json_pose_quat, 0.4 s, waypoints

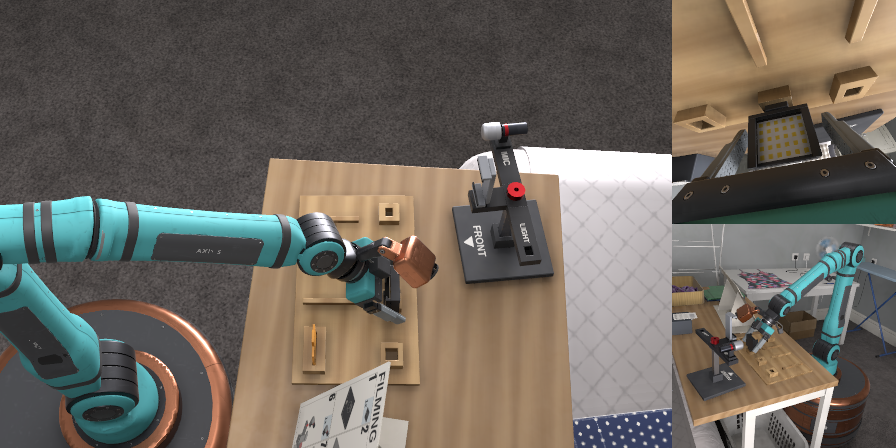R 656 24 55, 62 -8 -78, 12 99 0, 100. Camera 502 -669 1482, 4 51 -86, 99 -11 -2
{"arm": {"position": [0.656, 0.024, 0.055], "rotation": [0.333, 0.058, 0.941, -0.021], "gripper": 0.100}}

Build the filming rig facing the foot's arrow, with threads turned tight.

{"arm": {"position": [0.656, 0.023, 0.055], "rotation": [0.336, 0.058, 0.940, -0.022], "gripper": 0.054}}
